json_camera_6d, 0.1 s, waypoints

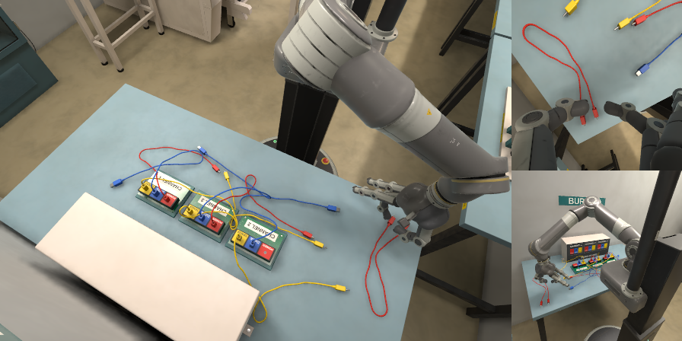R 374 146 761, -18 50 85, -51 -78 35, 23, tips 0 -24 158, 30 124 157, 0 22 160, -30 125 157. Base. Camera 839, 1 -49 -87
{"arm": {"position": [0.374, 0.146, 0.761], "rotation": [-0.838, 0.374, -0.397, -0.515, -0.783, 0.350], "gripper": 0.023, "thumb": [0.000, -0.024, 0.158], "index": [0.030, 0.124, 0.157], "middle": [0.000, 0.022, 0.160], "ring": [-0.030, 0.125, 0.157]}, "base": [0.000, 0.000, 0.000]}

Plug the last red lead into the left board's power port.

{"arm": {"position": [0.438, 0.143, 0.781], "rotation": [-0.755, 0.567, -0.329, -0.655, -0.679, 0.333], "gripper": 0.023, "thumb": [0.000, -0.025, 0.158], "index": [0.030, 0.124, 0.157], "middle": [0.000, 0.022, 0.160], "ring": [-0.030, 0.124, 0.158]}, "base": [0.000, 0.000, 0.000]}
